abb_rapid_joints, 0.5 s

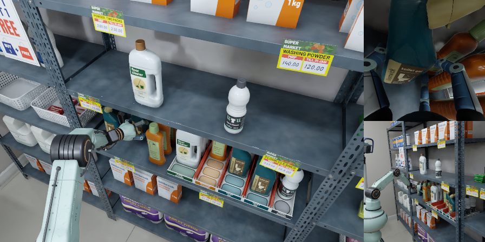R joints -26 53 82 64 -48 48, 746 191 138, 90 -29 -32, -29 -96 4, 74, tips 0 -82 143, 17 17 148, -25 15 146. Torso joints 313. Base. Camera -39 -378 1071, 66 30 -69, 41 -91 0
MoveAbsJ [-26.3,52.9,81.6,64.3,-47.9,47.6], vmax, fine, tool0;
g_MoveTo 74.3;
Set_thumb [0.0,-82.2,143.3];
Set_index [16.7,16.9,147.6];
Set_middle [-25.1,15.4,145.7];
Set_torso [313.2];
Set_base [0.0,0.0,0.0];

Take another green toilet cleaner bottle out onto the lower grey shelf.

MoveAbsJ [-25.5,60.3,68.6,68.2,-45.4,41.4], vmax, fine, tool0;
g_MoveTo 59.8;
Set_thumb [0.0,-52.4,149.2];
Set_index [9.5,-8.9,138.1];
Set_middle [-21.4,-1.5,141.6];
